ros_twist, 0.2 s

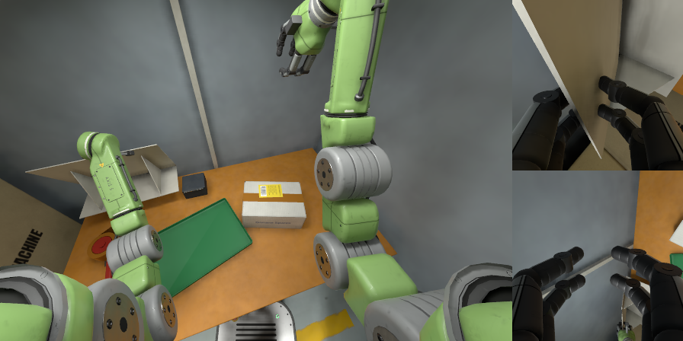R 643 -85 673, 67 24 -70, -68 -17 -71, 30, tips 19 -23 147, 18 23 147, -18 23 147, -18 -23 147. L 594 604 342, 42 65 -64, -74 -16 -66, 0, tips 19 7 146, 18 -6 147, -18 -7 147, -18 6 146. Base. Head 0 48. Camera 114 2 818, 67 0 -74, 0 -100 0

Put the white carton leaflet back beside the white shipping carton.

right_twist: {linear: {x: 0.000, y: 0.000, z: 0.000}, angular: {x: 0.00, y: 0.00, z: 0.00}}
right_gripper: {position: 0.030}
right_thumb: {thumb_x: 0.000, thumb_y: 0.000, thumb_z: 0.000}
right_index: {index_x: 0.000, index_y: 0.000, index_z: 0.000}
right_middle: {middle_x: 0.000, middle_y: 0.000, middle_z: 0.000}
right_ring: {ring_x: 0.000, ring_y: 0.000, ring_z: 0.000}
left_twist: {linear: {x: 0.012, y: -0.258, z: 0.086}, angular: {x: 0.00, y: 0.00, z: 0.03}}
left_gripper: {position: 0.000}
left_thumb: {thumb_x: 0.000, thumb_y: 0.000, thumb_z: 0.000}
left_index: {index_x: 0.000, index_y: 0.000, index_z: 0.000}
left_middle: {middle_x: 0.000, middle_y: 0.000, middle_z: 0.000}
left_ring: {ring_x: 0.000, ring_y: 0.000, ring_z: 0.000}
cmd_vel: {linear: {x: 0.000, y: 0.000}, angular: {z: 0.00}}
head: {pan: 0.00, tilt: 0.00}
